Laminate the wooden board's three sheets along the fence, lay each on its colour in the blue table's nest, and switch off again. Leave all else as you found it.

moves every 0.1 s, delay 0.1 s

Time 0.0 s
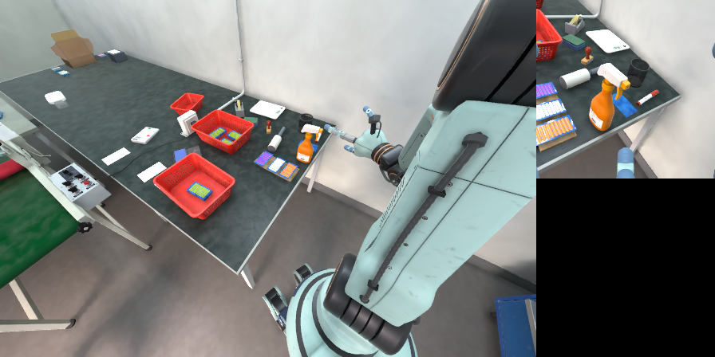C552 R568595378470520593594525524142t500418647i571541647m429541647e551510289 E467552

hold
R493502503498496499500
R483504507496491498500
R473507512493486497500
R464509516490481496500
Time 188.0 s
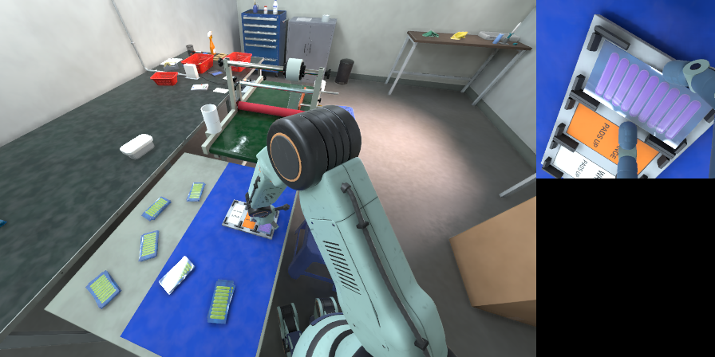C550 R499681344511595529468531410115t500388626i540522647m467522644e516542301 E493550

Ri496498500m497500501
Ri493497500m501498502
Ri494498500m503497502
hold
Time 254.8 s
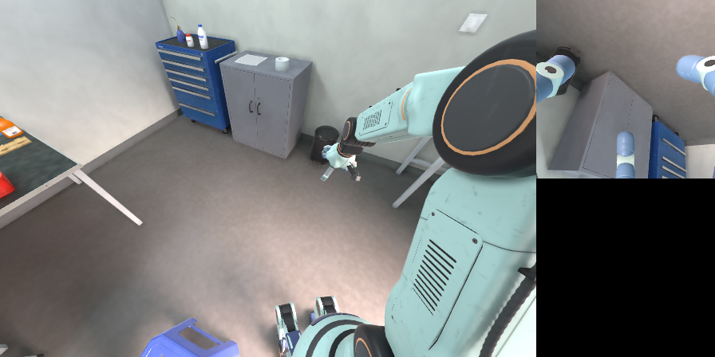C550 R563629373503593537401498513092t500446647i547527647m453527646e554518280 E493550

B515494501
B512495501
B508496501
B505497500
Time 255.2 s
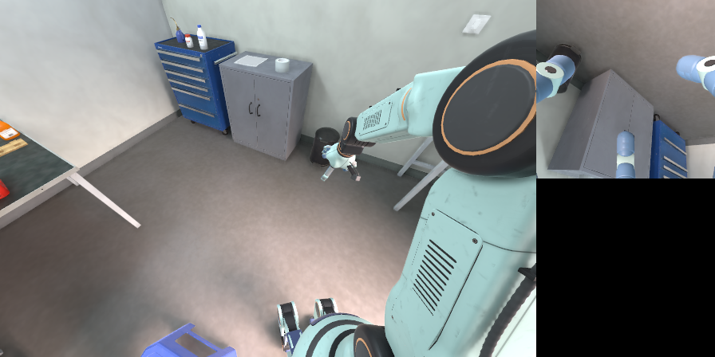C550 R563629373503593537401498513092t500446647i547527647m453527646e554518281 E493550

hold
hold
hold
hold
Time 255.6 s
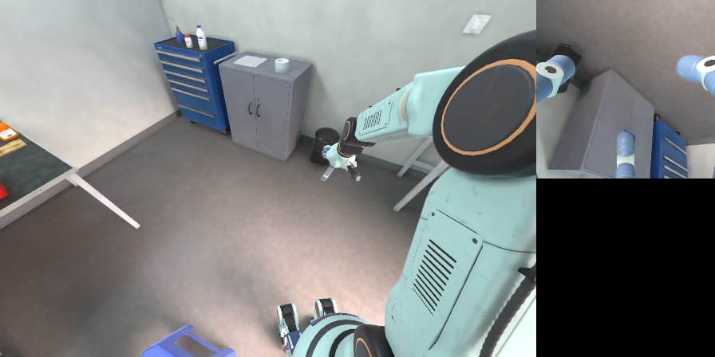C550 R563629373503593538401498513092t500446647i547527647m453527646e554517282 E493550

hold
hold
hold
hold
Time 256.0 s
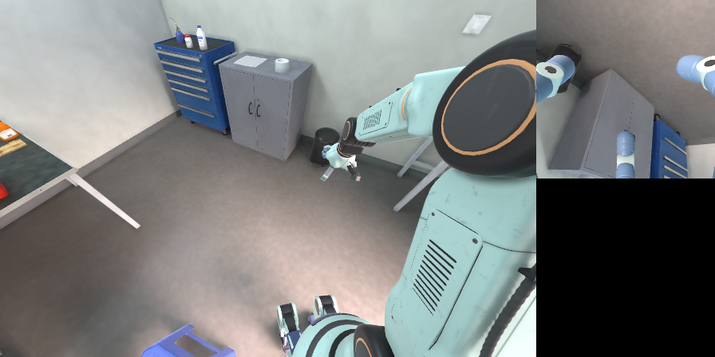C550 R563629373503593538401498513092t500446647i547527647m453527646e554518282 E493550

B504501503
B509503507
B514505511
B518507514
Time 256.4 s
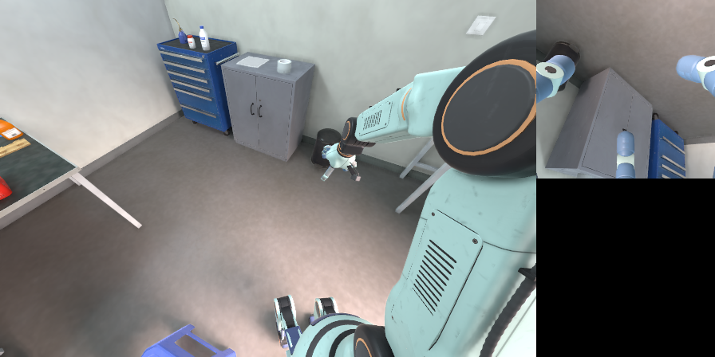C550 R563629373503593538401498513092t500446647i547527647m453527646e554518281 E493550

B522509517
B526511520
B531512524
B536514528
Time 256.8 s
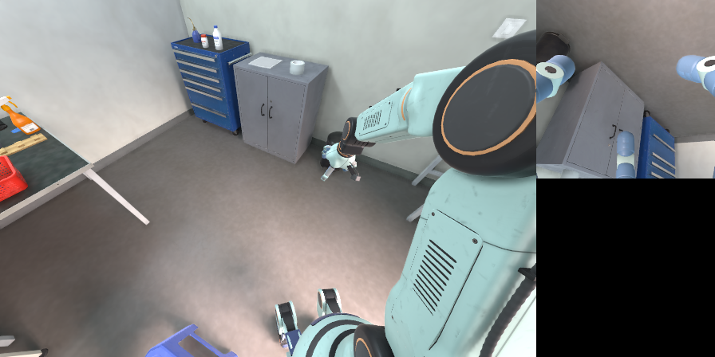C550 R563629373503593538401498513092t500446647i547527647m453527646e554518282 E493550

B539516531
B542517533
B546519536
B549520539
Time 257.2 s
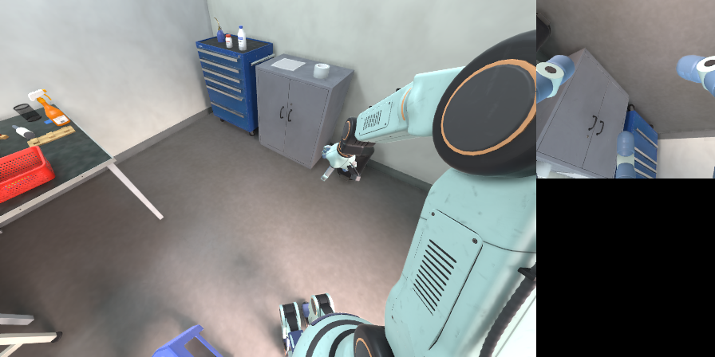C550 R563629373503593538401498513092t500446647i547527647m453527646e556518280 E493550

B552521541
B556523544
B557524545
B560526548
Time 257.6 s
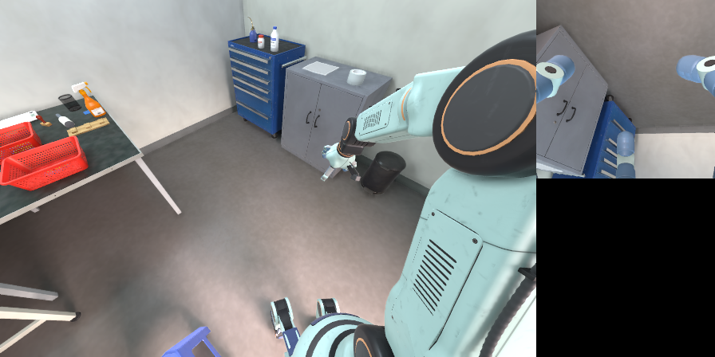C550 R563629373503593538401498513092t500446647i547527647m453527646e556518278 E493550

B561526549
B564527551
B566528552
B566528551
